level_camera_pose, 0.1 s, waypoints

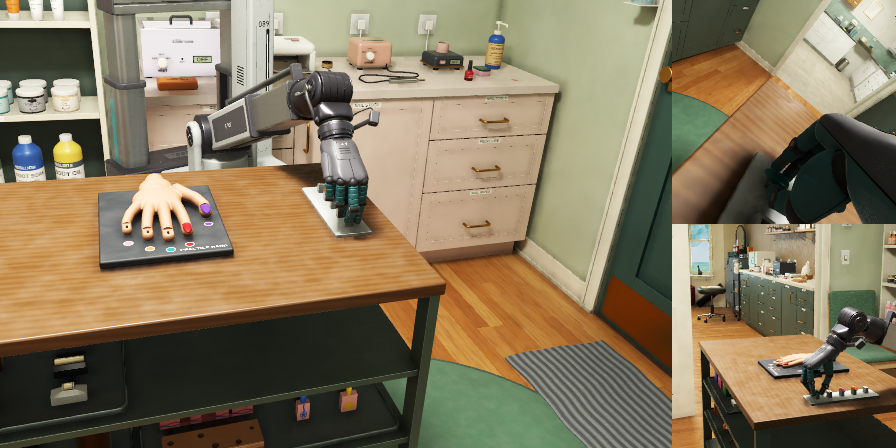R 55 492 1059, 1 100 -1, 30 -1 -96, 12, tips 15 35 122, 23 62 123, 6 61 123, -9 31 77, -18 32 69. Camera 524, 3 44 90, 100 -6 0
R514623515501600499530499404012t500500500i500500500m500500500r500500500l500500500

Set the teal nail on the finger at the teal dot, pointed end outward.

R514622515501600500529500404000t501508498i500496499m500495498r500499495l502499494
